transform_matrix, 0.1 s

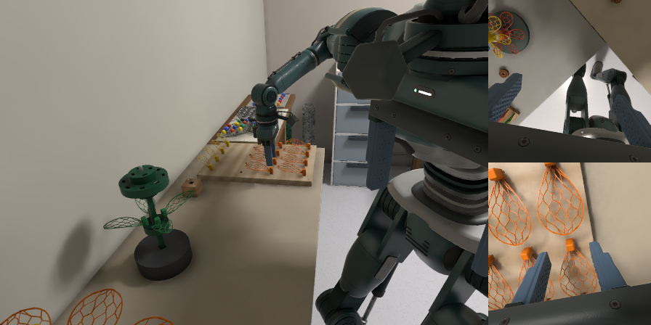R 198 -438 60, -5 2 -100, 53 85 -1, 48. L 312 236 345, 0 0 -100, -1 -100 0, 110. Base. Camera 512 404 518, -23 -86 -46, -95 30 -9
right matrix: -0.847 0.529 -0.046 0.198 0.529 0.848 0.019 -0.438 0.049 -0.008 -0.999 0.060; gripper: 0.048
left matrix: 1.000 -0.008 0.002 0.312 -0.008 -1.000 -0.003 0.236 0.002 0.003 -1.000 0.345; gripper: 0.110
base: 0.000 0.000 0.000

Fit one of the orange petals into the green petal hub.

right matrix: -0.850 0.525 -0.044 0.199 0.525 0.851 0.019 -0.438 0.048 -0.007 -0.999 0.057
left matrix: 1.000 -0.007 0.002 0.312 -0.007 -1.000 -0.003 0.236 0.002 0.003 -1.000 0.345
